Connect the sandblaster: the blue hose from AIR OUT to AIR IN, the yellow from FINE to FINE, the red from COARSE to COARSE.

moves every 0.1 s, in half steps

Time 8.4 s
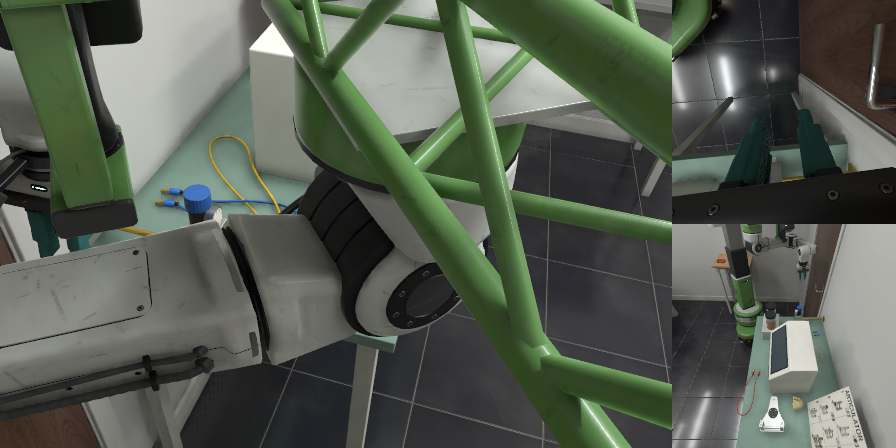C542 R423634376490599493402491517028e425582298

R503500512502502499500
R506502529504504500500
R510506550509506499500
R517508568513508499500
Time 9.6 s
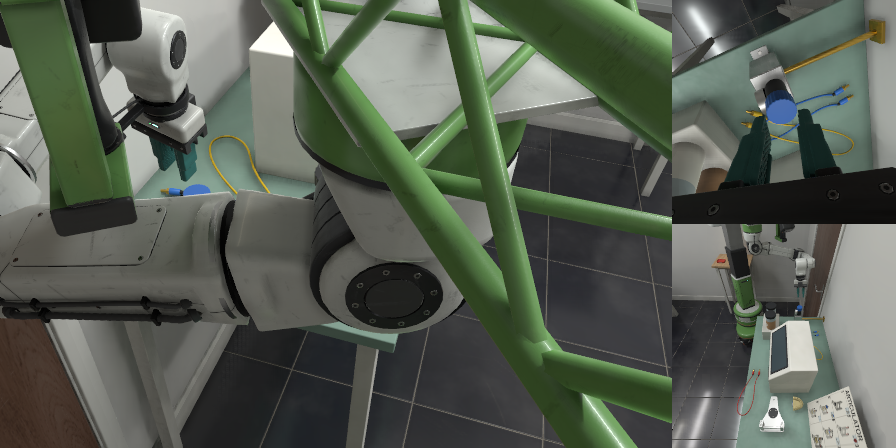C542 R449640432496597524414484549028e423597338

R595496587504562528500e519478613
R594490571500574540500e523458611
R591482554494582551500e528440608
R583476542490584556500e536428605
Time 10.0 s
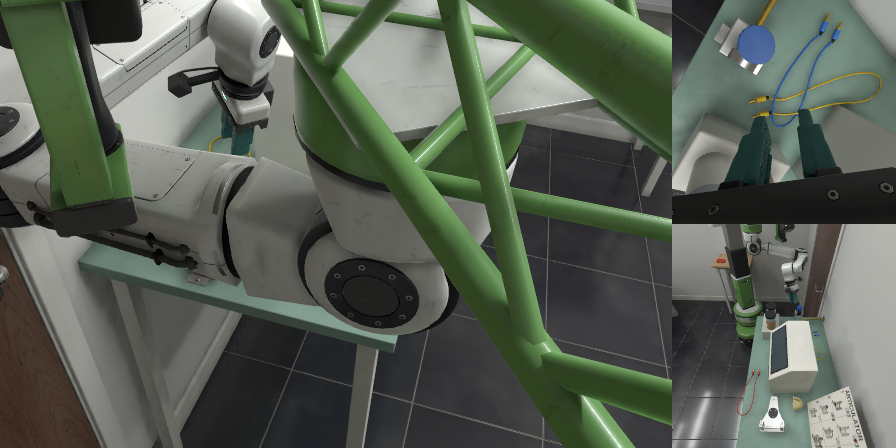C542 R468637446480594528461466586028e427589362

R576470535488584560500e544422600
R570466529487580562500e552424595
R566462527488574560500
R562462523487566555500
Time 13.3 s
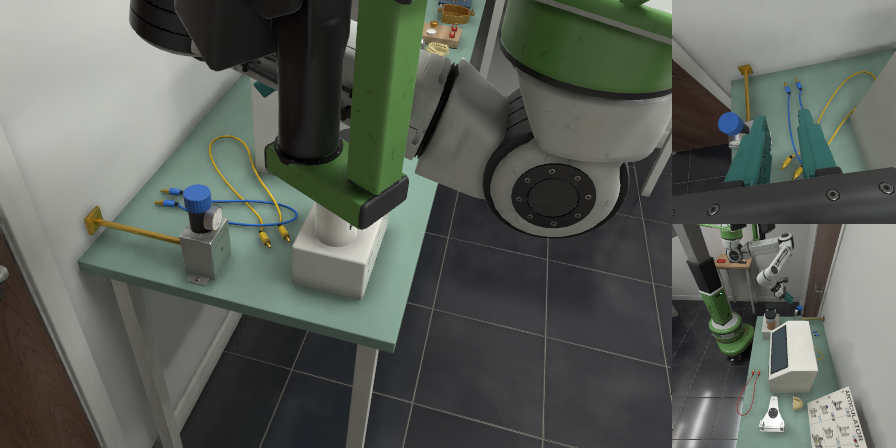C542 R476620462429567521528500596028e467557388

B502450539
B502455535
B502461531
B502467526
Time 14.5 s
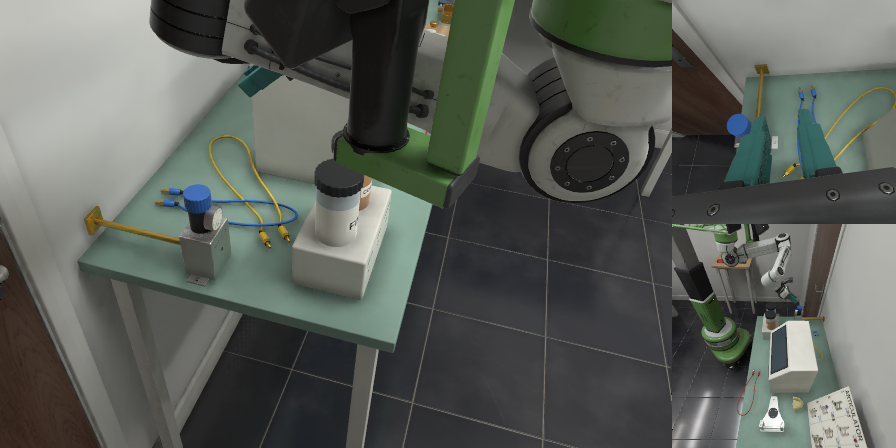C542 R470621461427567511514500599028e472557387

R474544504
R462568507499498498500
R454578510501498497500
R450588510501498497500
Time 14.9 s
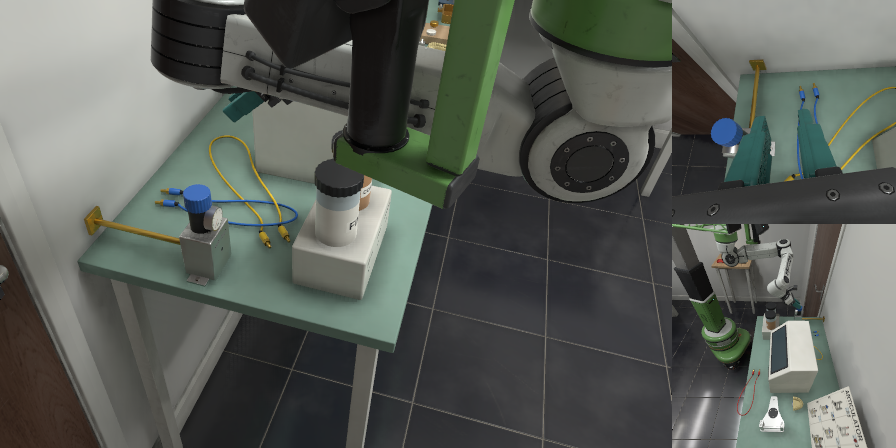C542 R462636463427568509513500599028e471566387

R447590510501498497500
R450590510501498497500e497554507
R450590510501498497500e500550507
R448590511
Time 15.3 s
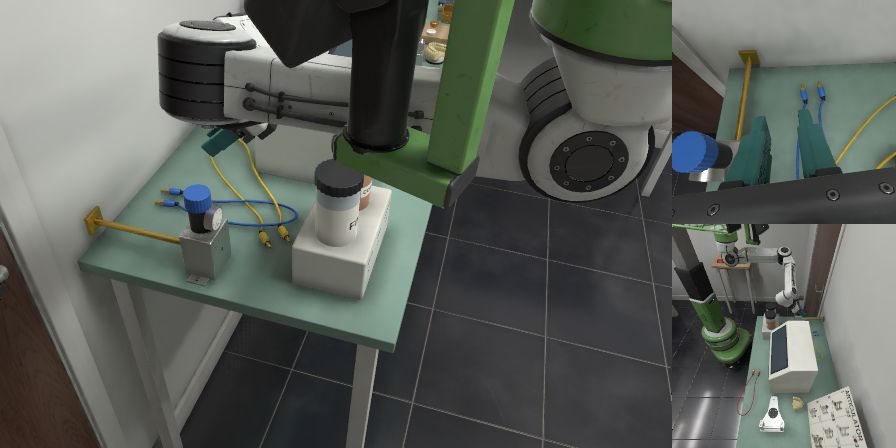C542 R450655465429569508511500599028e470577388

R448592511499500498500
R450588510501498497500
R453584511501498497500
R460568508
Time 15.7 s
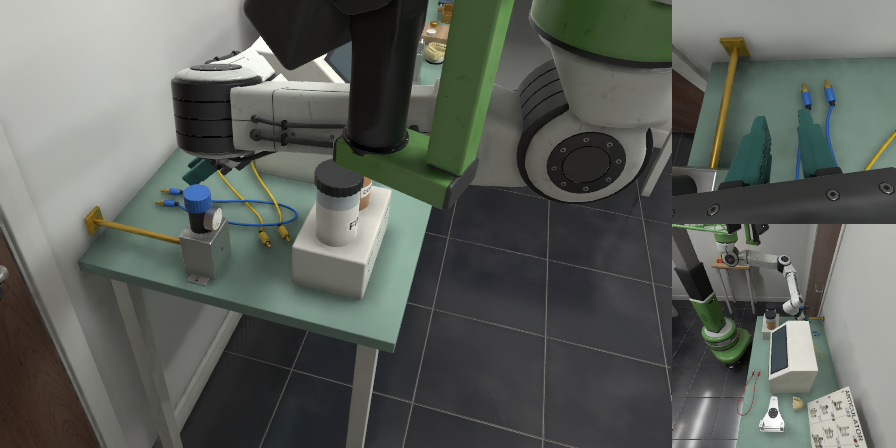C542 R440674467430571507510500600028e472590391

R471550506
R486526504502500499500
R497508502
R500500500
hold
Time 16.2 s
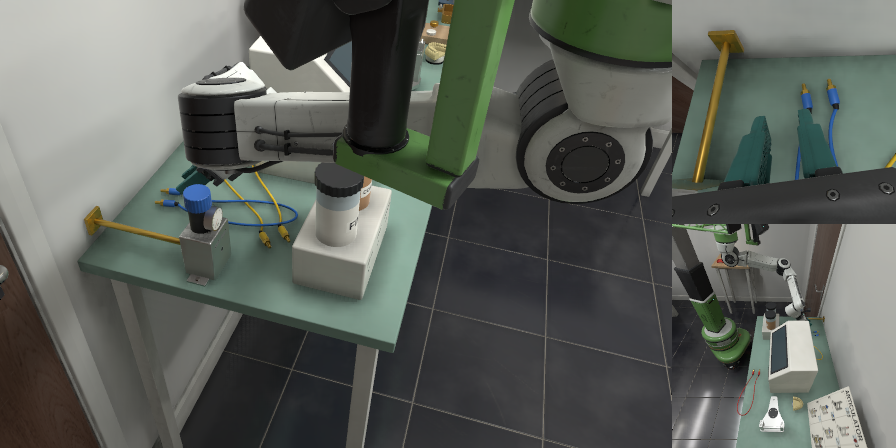C542 R437679468430571507510500600028e473595392

R498502501
R488516510
R474532523
R463544531499502503500
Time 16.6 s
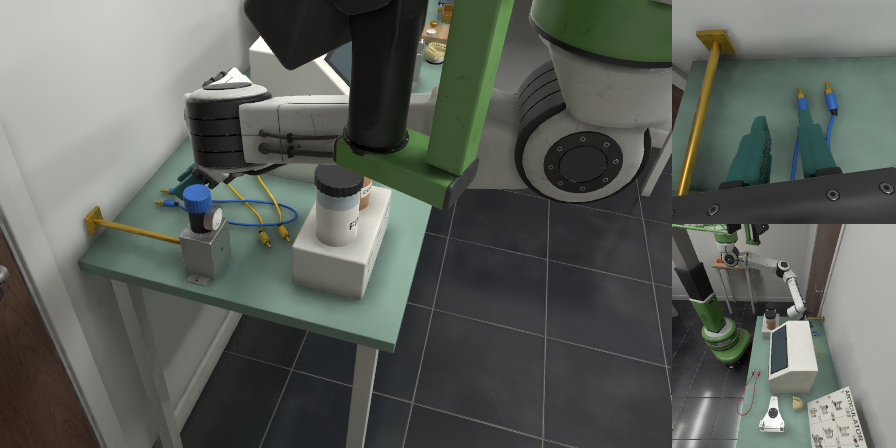C542 R433684471430571507509500600028e474598395

R460548534
R463546531
R470540524501502502500
R478534514
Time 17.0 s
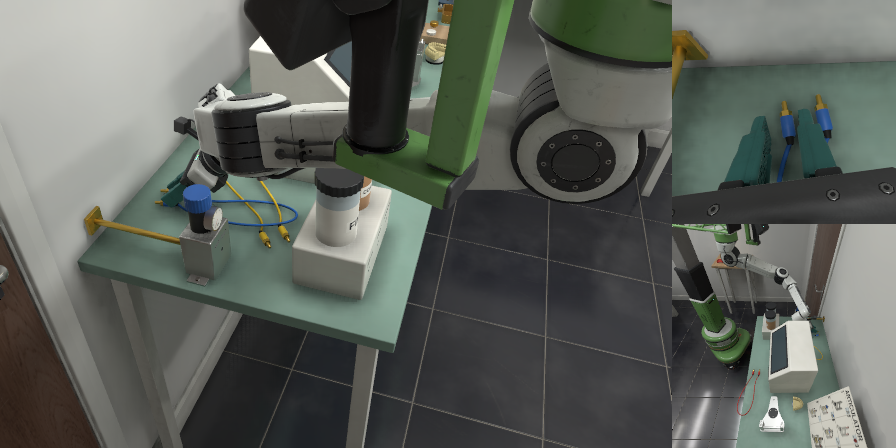C542 R425693477429570507511500599028e480606403

R485528507
R494516502
Re503498508
R500498500
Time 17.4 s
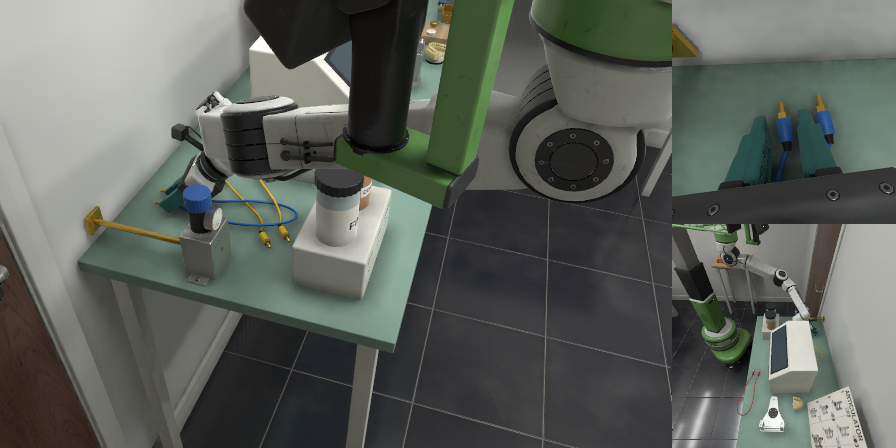C542 R424696477429570508511500599028e482608406

hold
hold
R502500499
R500502500500500500472
R500502500
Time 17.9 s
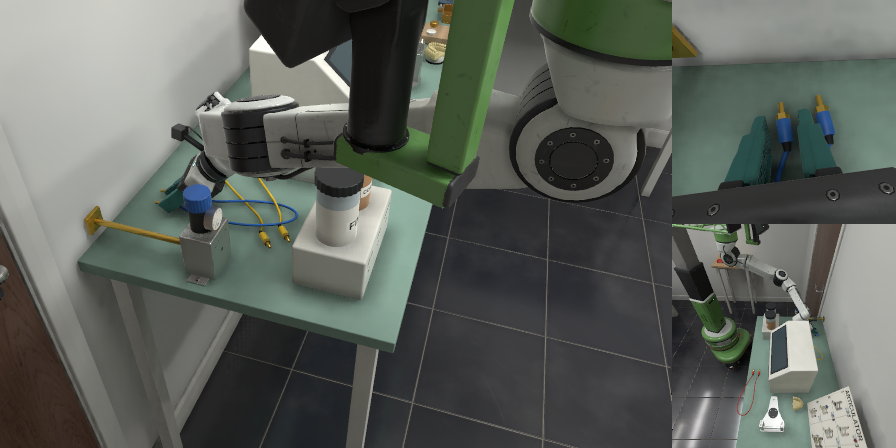C542 R424697477429570508511500599028e482608406

hold
hold
hold
hold
hold
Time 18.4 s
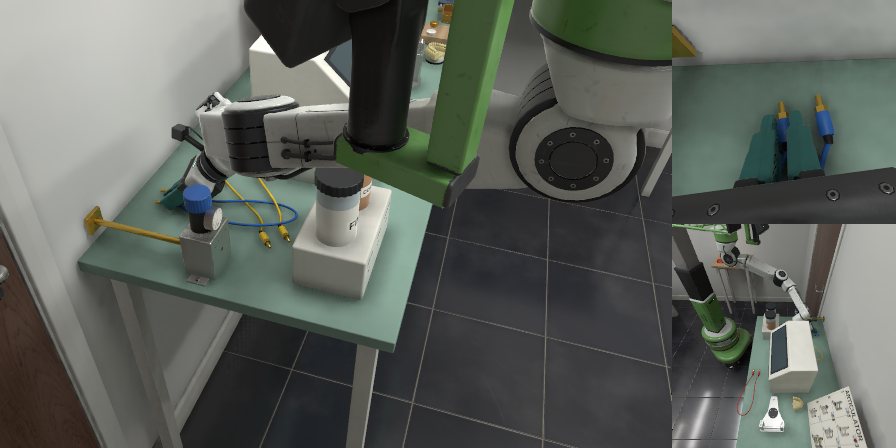C542 R424697477429570508511500599013e482608406

hold
R504482500
R509462499
R512444497
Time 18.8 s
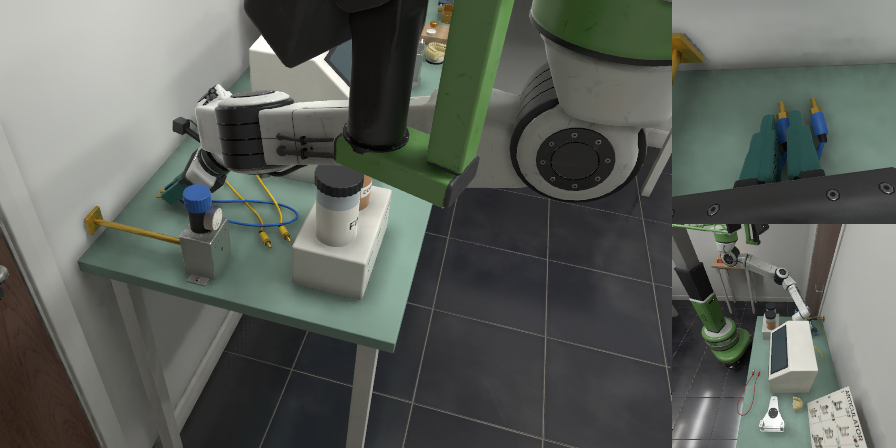C542 R425692477429570508511500599013e481606405

R515438498
R513442499
R509456499
R504476500
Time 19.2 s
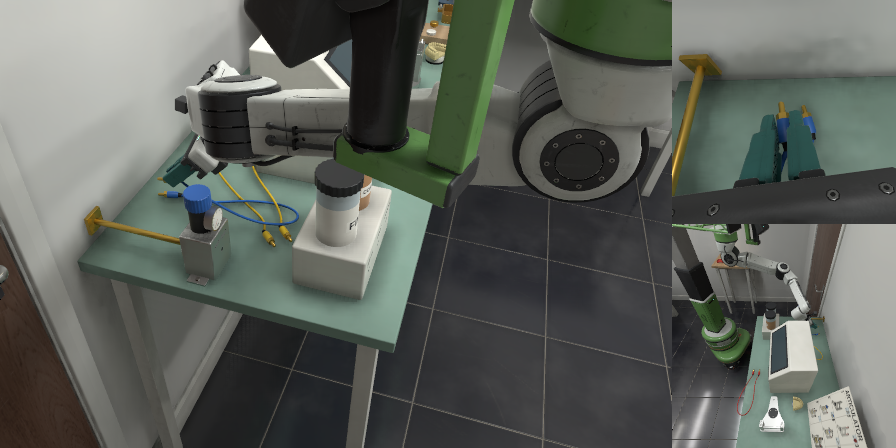C542 R428681477429570508511500599013e477598401

hold
hold
hold
hold
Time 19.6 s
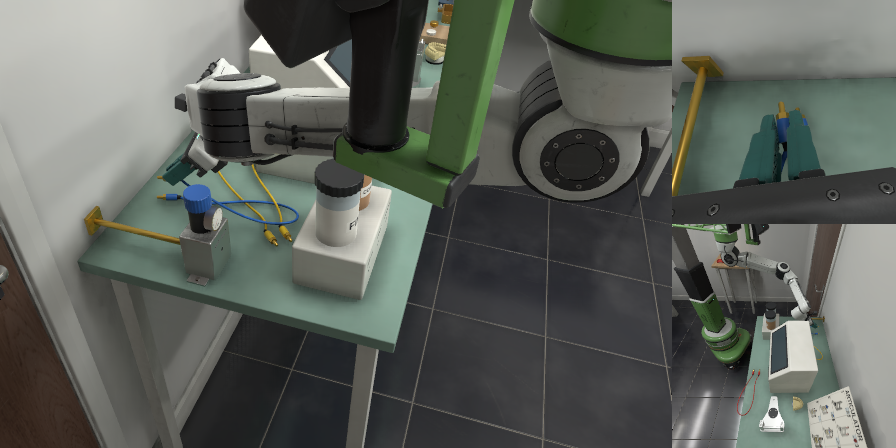C542 R428681477429570508511500599013e476598400

hold
hold
hold
hold
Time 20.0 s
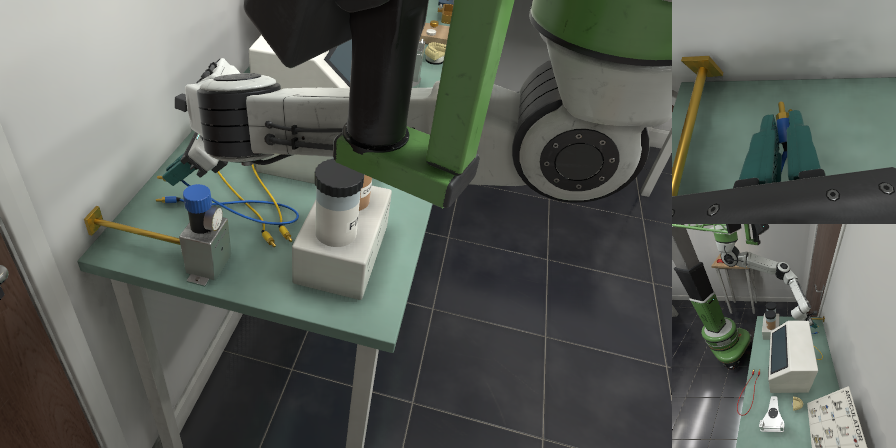C542 R428681477429570508511500599013e476598401

hold
hold
hold
hold
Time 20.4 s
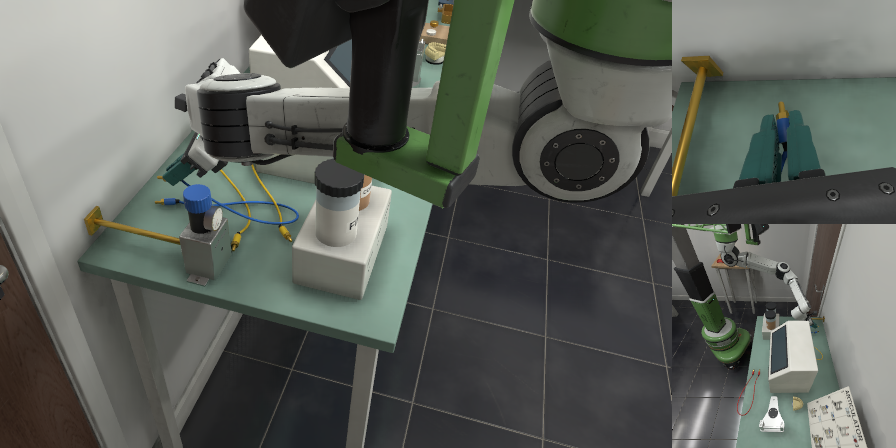C542 R428681477429570508511500599013e476598401

hold
hold
hold
hold
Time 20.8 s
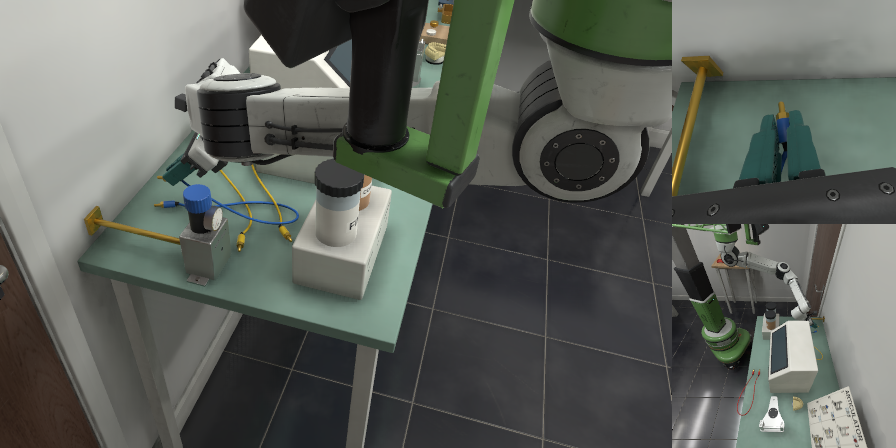C542 R428681477429570508511500599013e476598401

hold
hold
hold
hold
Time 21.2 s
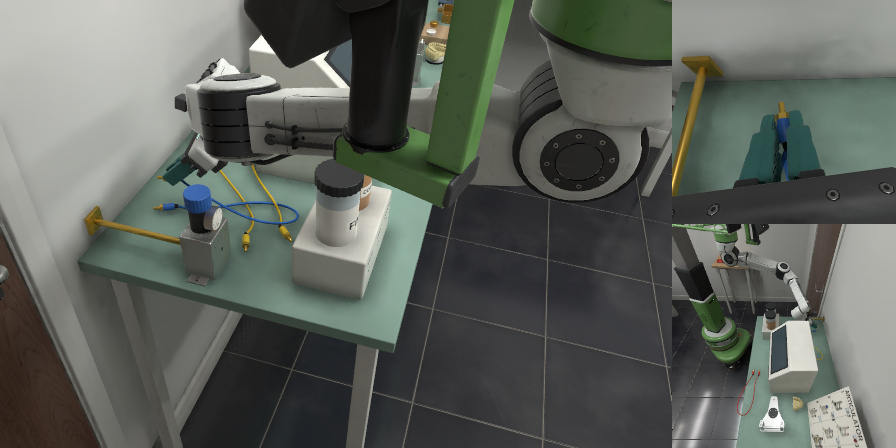C542 R428681477429570508511500599013e476598401

hold
hold
hold
hold
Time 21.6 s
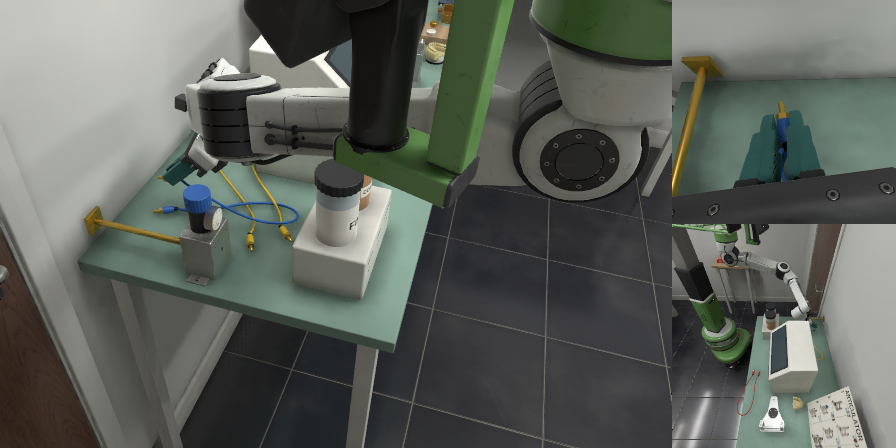C542 R428681477429570508511500599013e476598401

hold
hold
hold
hold
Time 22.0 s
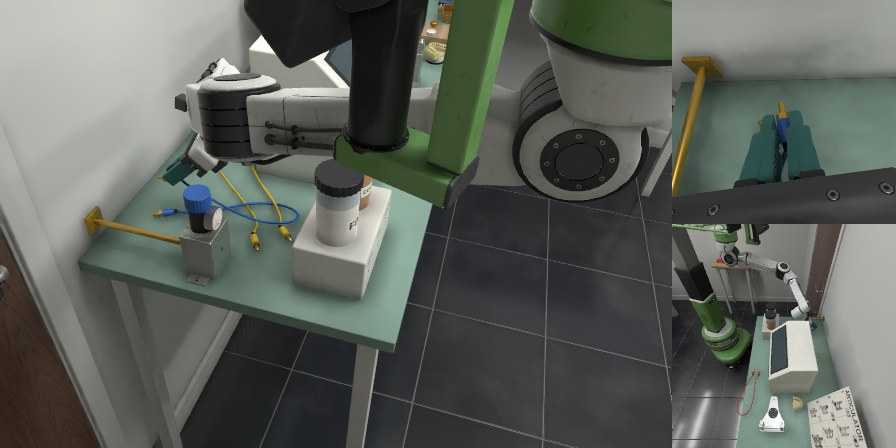C542 R428681477429570508511500599013e476598401

hold
hold
hold
hold
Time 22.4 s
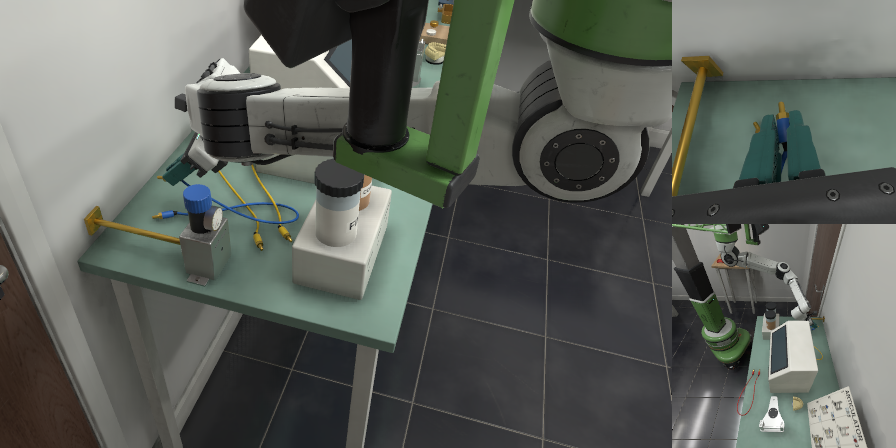C542 R428681477429570508511500599013e476598401

hold
hold
hold
hold
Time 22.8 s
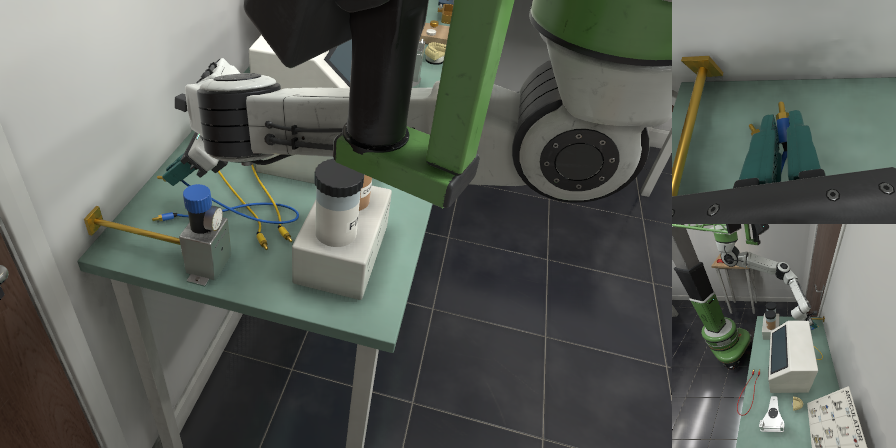C542 R428681477429570508511500599013e476598401

hold
hold
hold
hold
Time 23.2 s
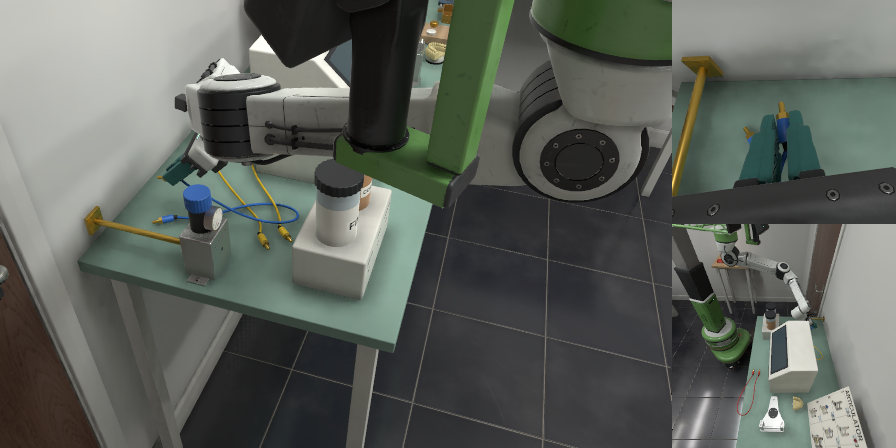C542 R428681477429570508511500599013e476598401

hold
hold
hold
hold
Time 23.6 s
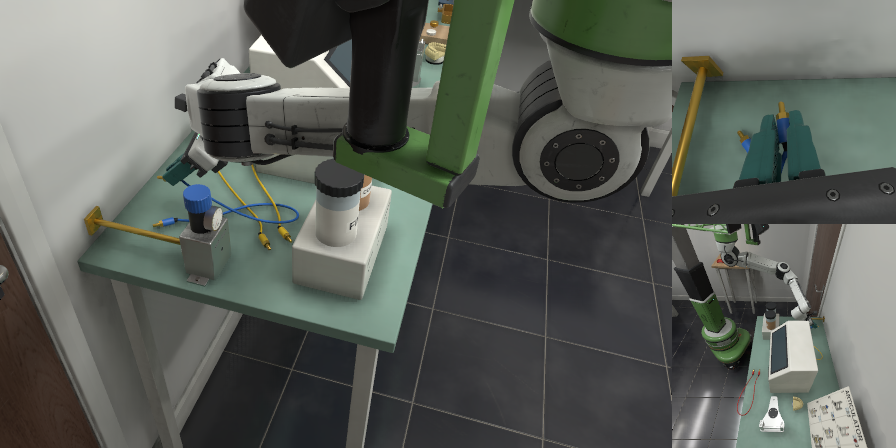C542 R428681477429570508511500599013e476598401

hold
hold
hold
hold
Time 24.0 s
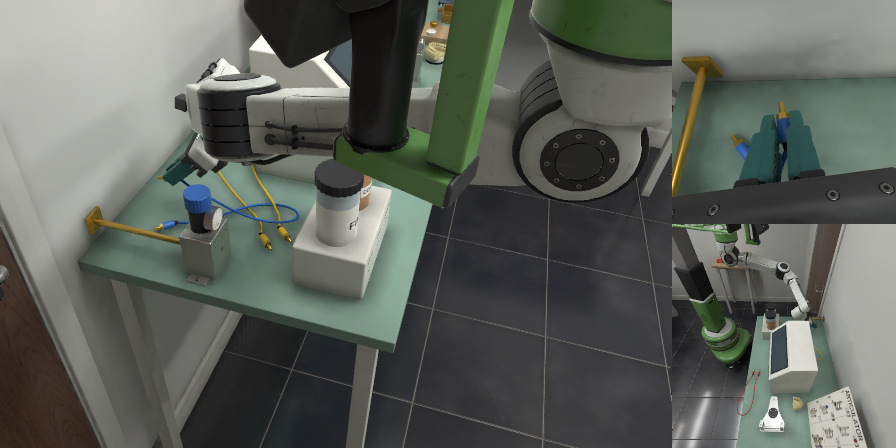C542 R428681477429570508511500599013e476598401

hold
hold
hold
hold
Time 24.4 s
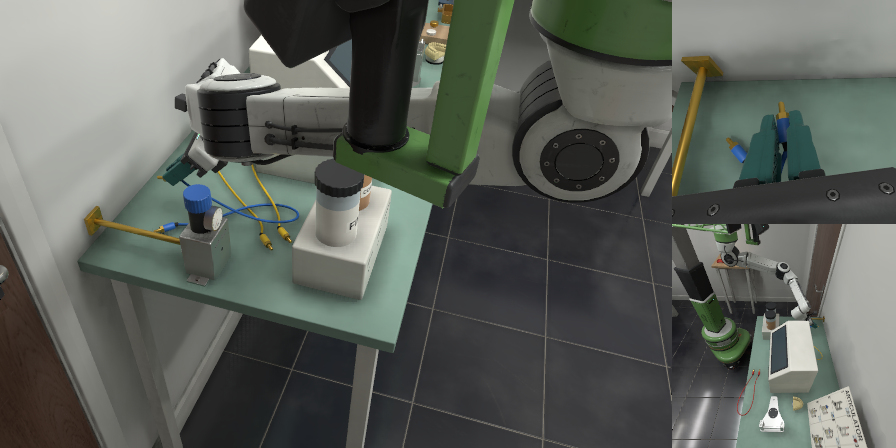C542 R428681477429570508511500599013e476598401

hold
hold
hold
hold
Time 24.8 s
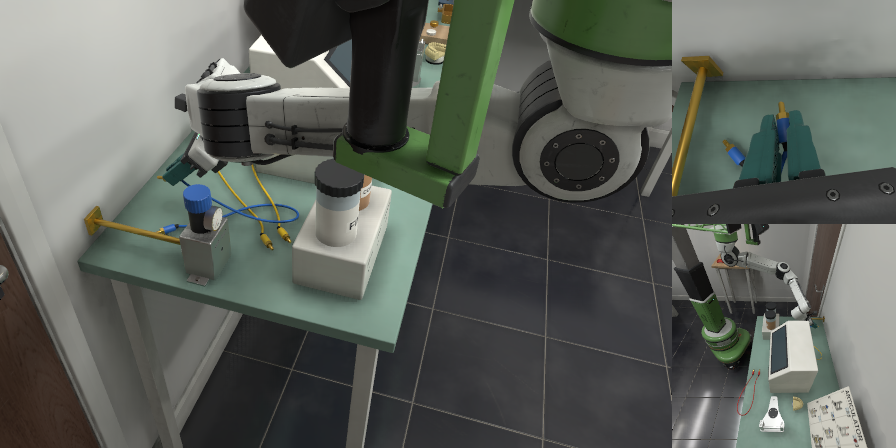C542 R428681477429570508511500599013e476598401

hold
hold
hold
hold
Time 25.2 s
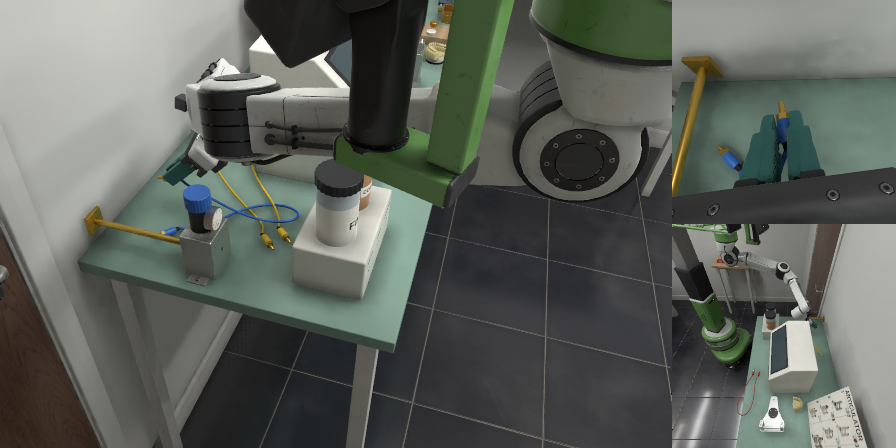C542 R428681477429570508511500599013e476598401

hold
hold
hold
hold
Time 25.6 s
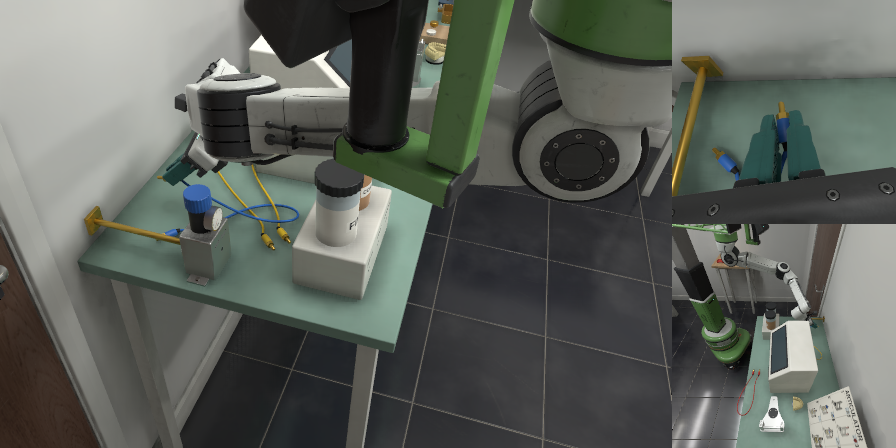C542 R428681477429570508511500599013e476598401

hold
hold
hold
hold
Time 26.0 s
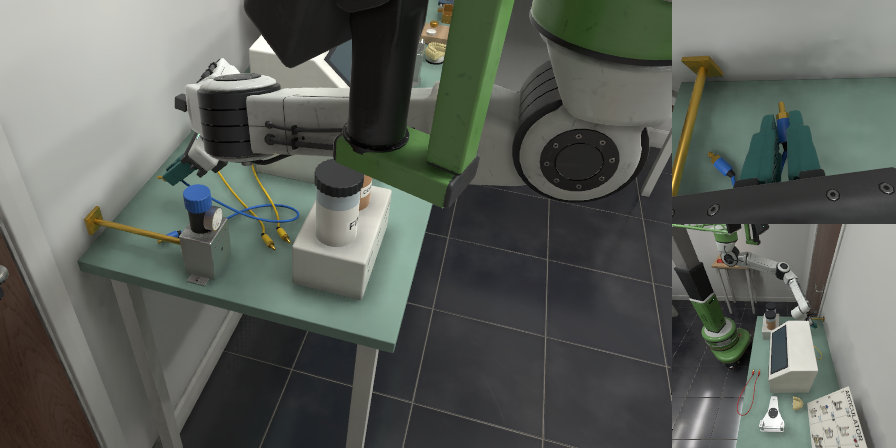C542 R428681477429570508511500599013e476598401

hold
hold
hold
hold
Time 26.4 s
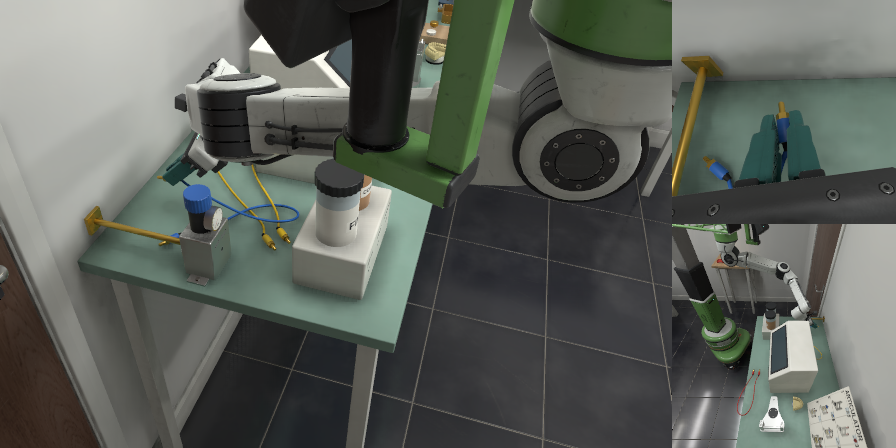C542 R428681477429570508511500599013e476598401

hold
hold
hold
hold
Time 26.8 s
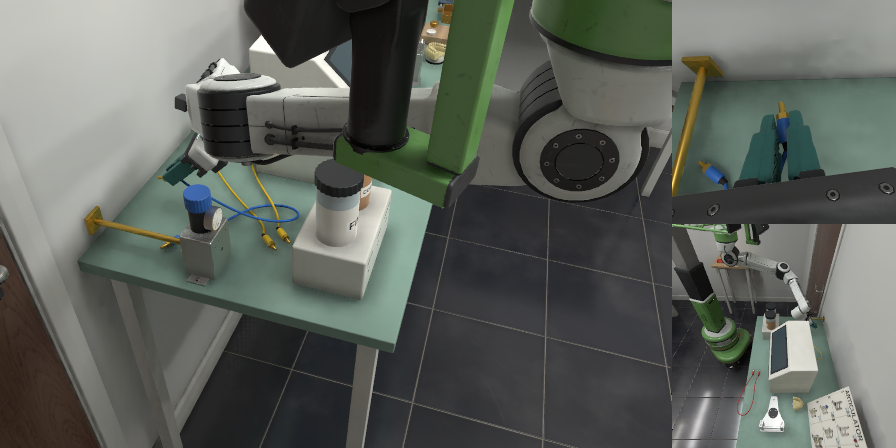C542 R428681477429570508511500599013e476598401

hold
hold
hold
hold
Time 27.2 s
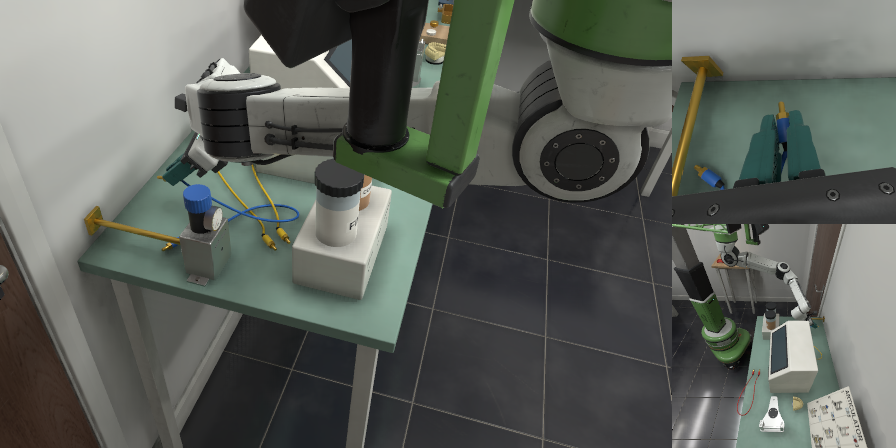C542 R428681477429570508511500599013e476598401

hold
hold
hold
hold
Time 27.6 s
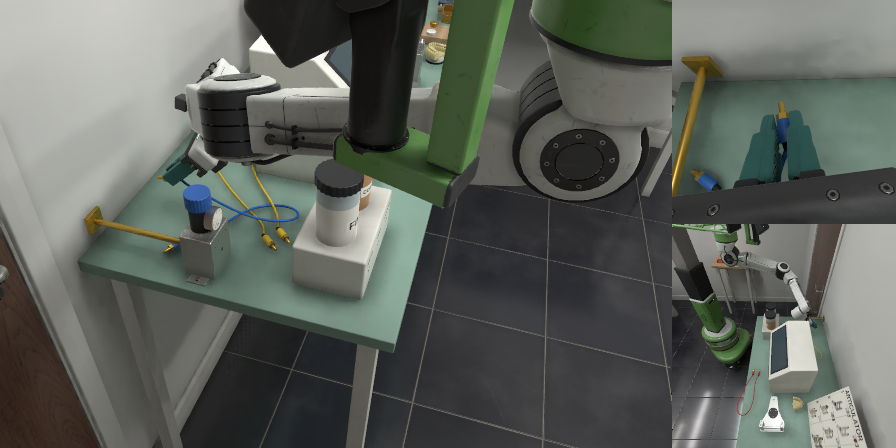C542 R428681477429570508511500599013e476598401

hold
hold
hold
hold
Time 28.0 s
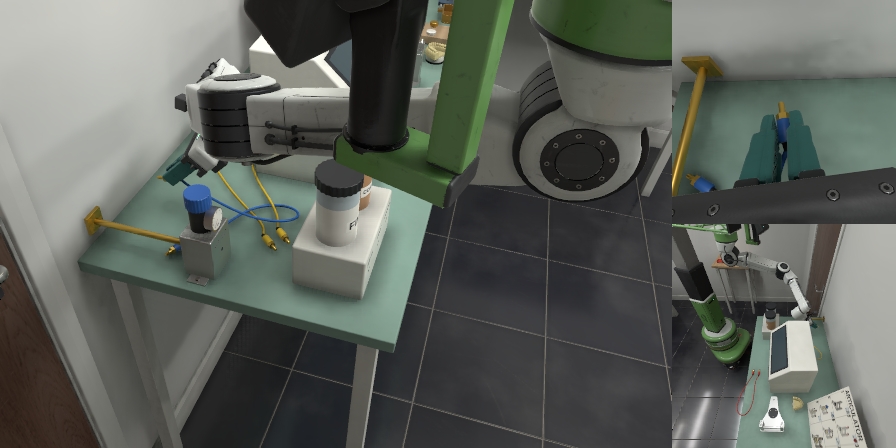C542 R428681477429570508511500599013e476598401

hold
hold
hold
hold
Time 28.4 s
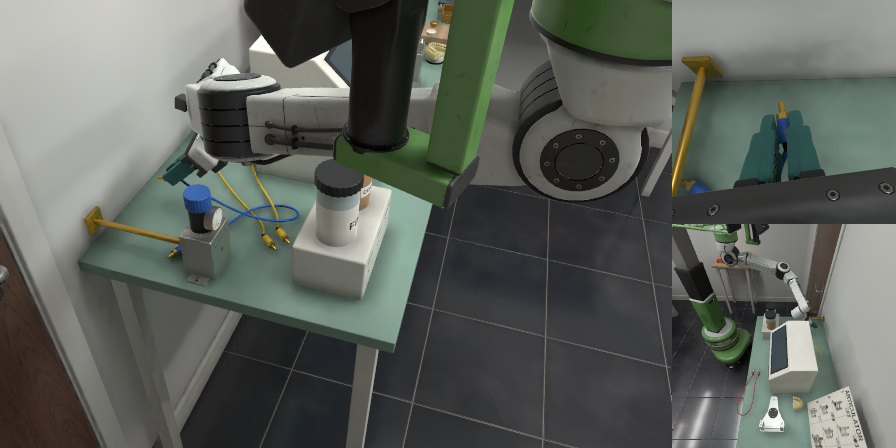C542 R428681477429570508511500599013e476598401

hold
hold
hold
hold
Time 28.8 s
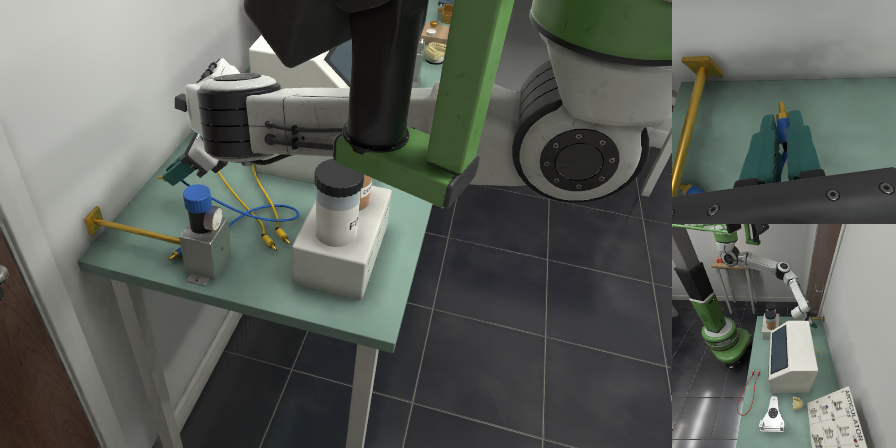C542 R428681477429570508511500599013e476598401

hold
hold
hold
hold
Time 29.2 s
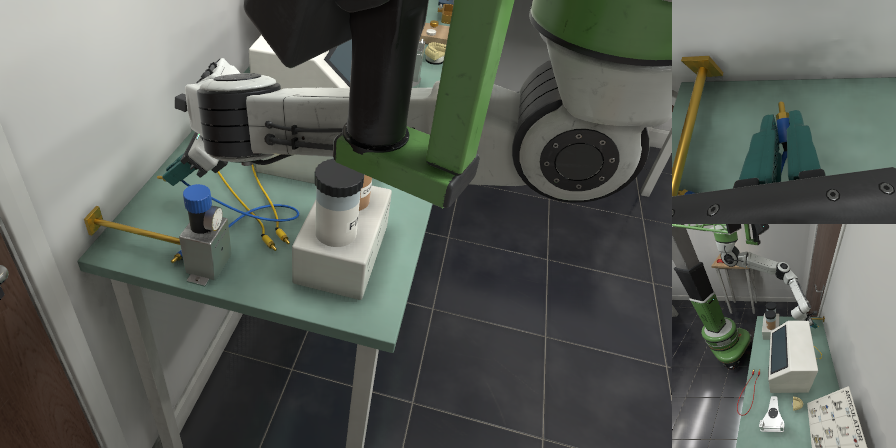C542 R428681477429570508511500599013e476598401

hold
hold
hold
hold
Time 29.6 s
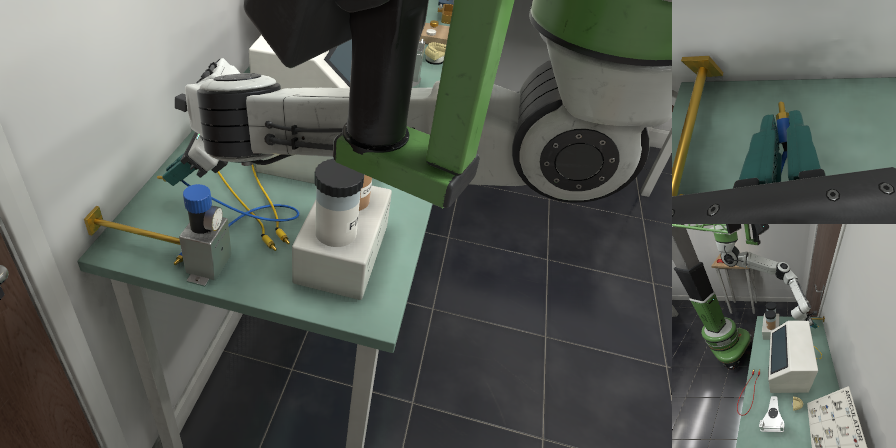C542 R428681477429570508511500599013e476598401

hold
hold
hold
hold
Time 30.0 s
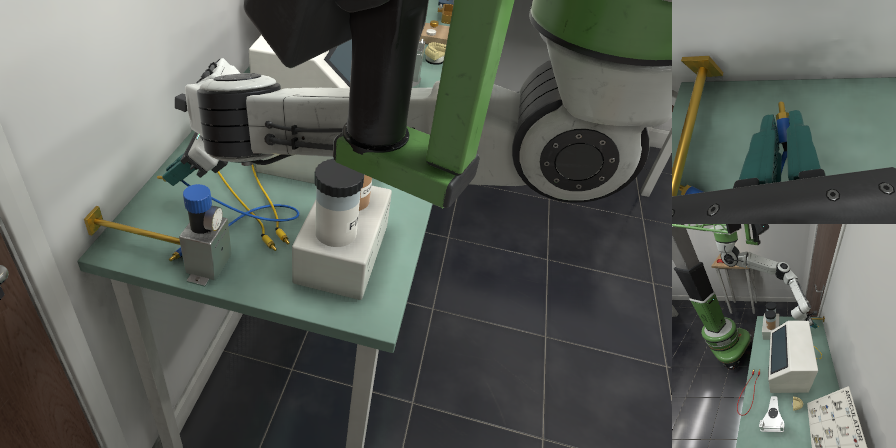C542 R428681477429570508511500599013e476598401

hold
hold
hold
hold
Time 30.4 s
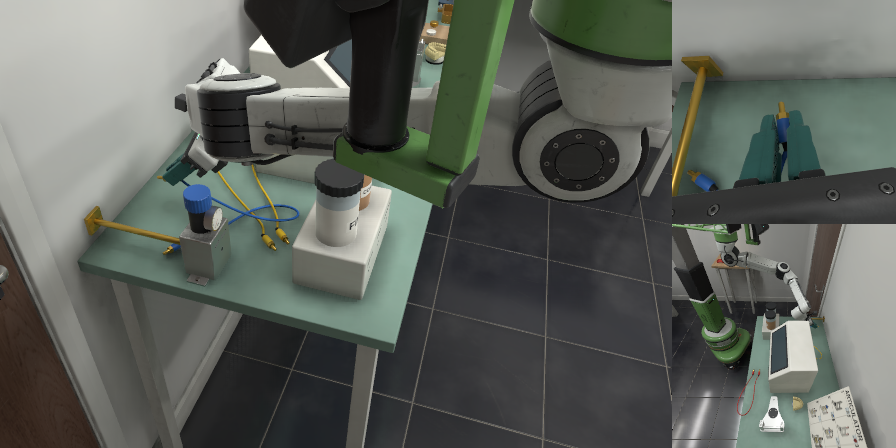C542 R428681477429570508511500599013e476598401

hold
hold
hold
hold
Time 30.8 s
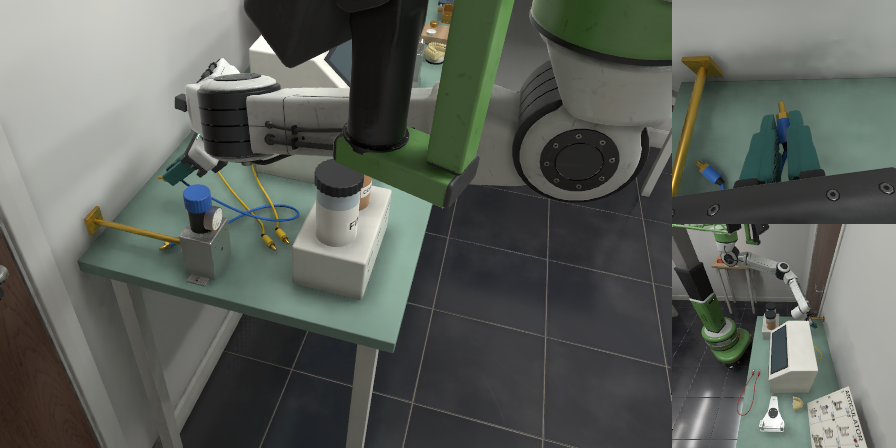C542 R428681477429570508511500599013e476598401

hold
hold
hold
hold
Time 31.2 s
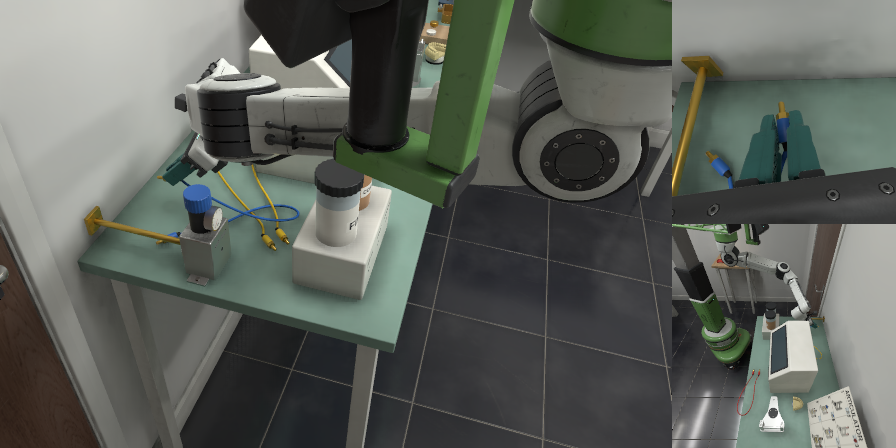C542 R428681477429570508511500599013e476598401

hold
hold
hold
hold
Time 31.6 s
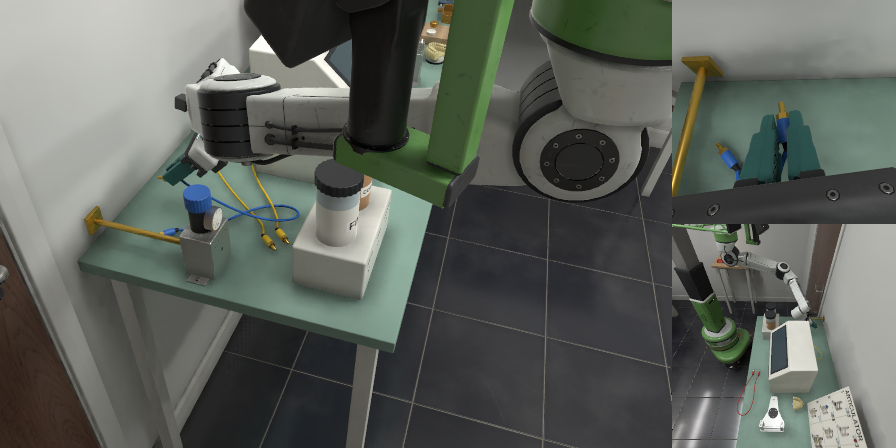C542 R428681477429570508511500599013e476598401

hold
hold
hold
hold
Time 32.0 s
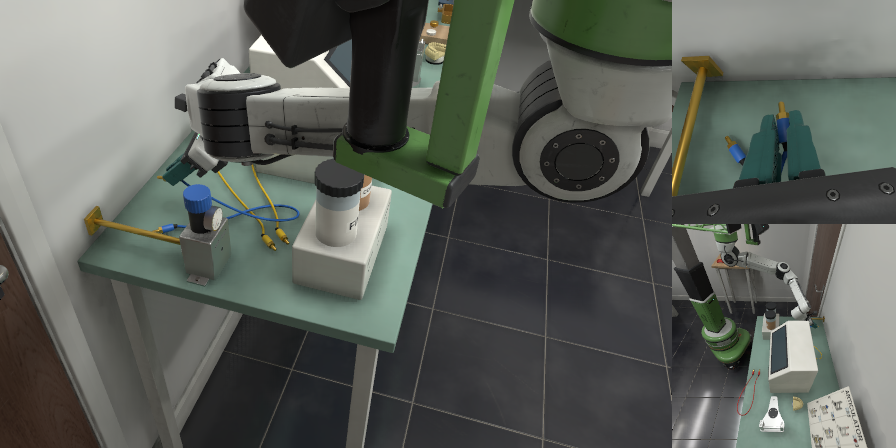C542 R428681477429570508511500599013e476598401

hold
hold
hold
hold
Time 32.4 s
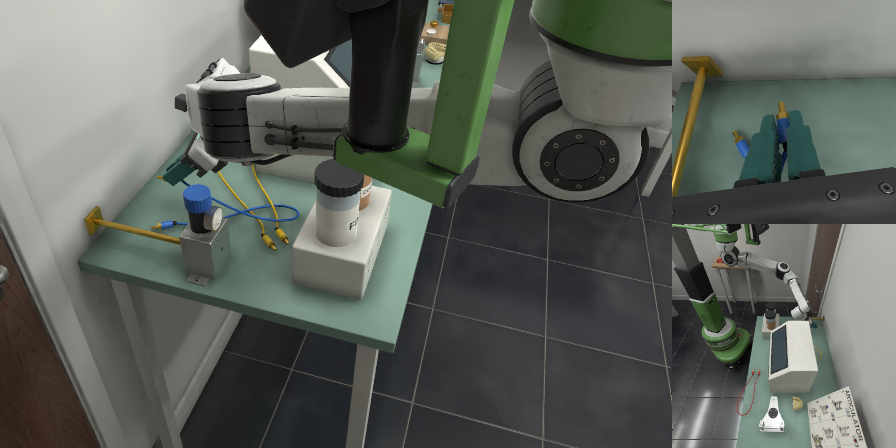C542 R428681477429570508511500599013e476598401

hold
hold
R503496498
R516480492504500500500
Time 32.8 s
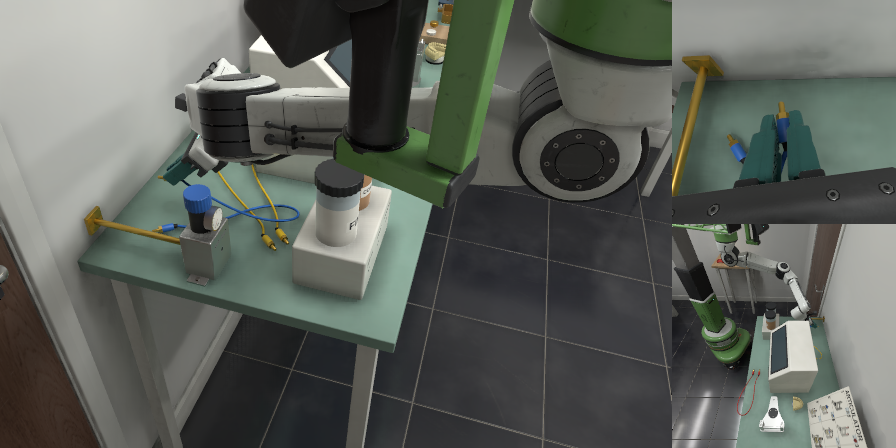C542 R428680477429570508511500599013e476598400

R530460484510502501500
R544442477515502498500e473458446
R556428472519502497500e472448437
R562420468519504497500
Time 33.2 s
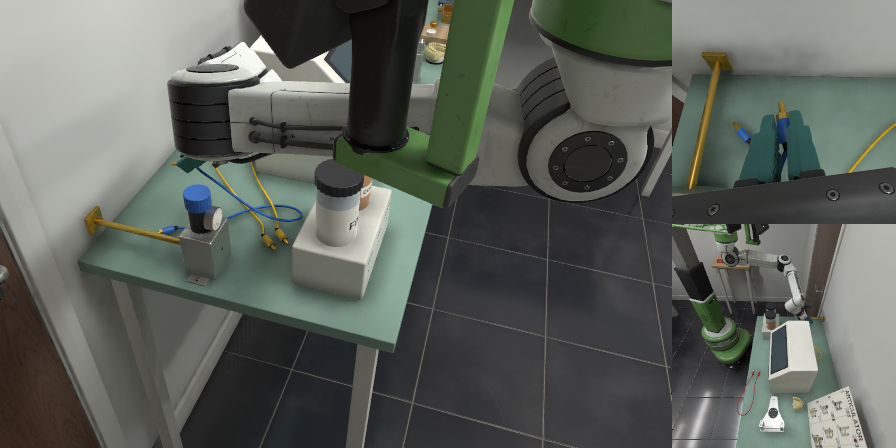C542 R439667472430569518513487598013e471590389

R564420467519504497500
R564424462523504495500
R563430453529504494500
R556442446533506493500
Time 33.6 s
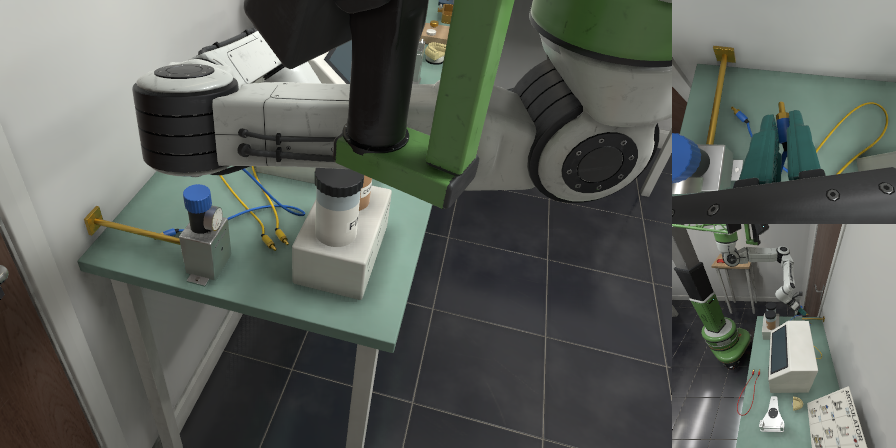C542 R452651463433566533515469594013e468582372

R548458441535506492500
R540472439535506492500e513538371
R534482438535506492500e526558361
R528488440538506493500
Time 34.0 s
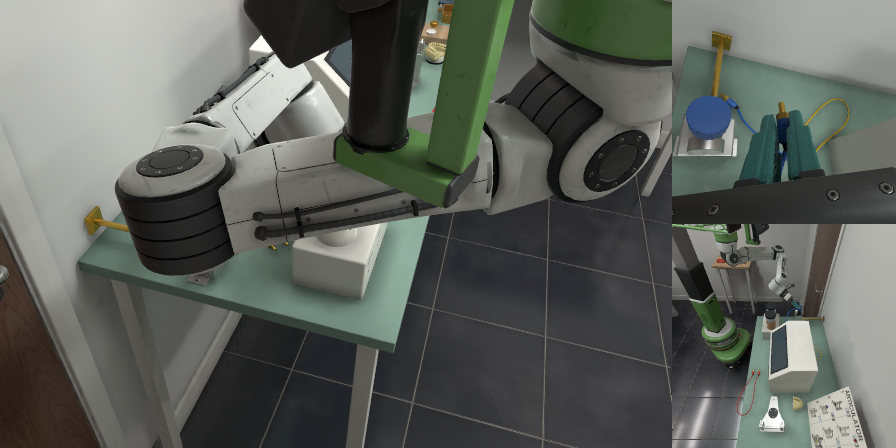C542 R460646450438559553517445582013e471588346

R525494439537506491500
R524502437537508491500
R523512436535508492500
R524530437535506492500
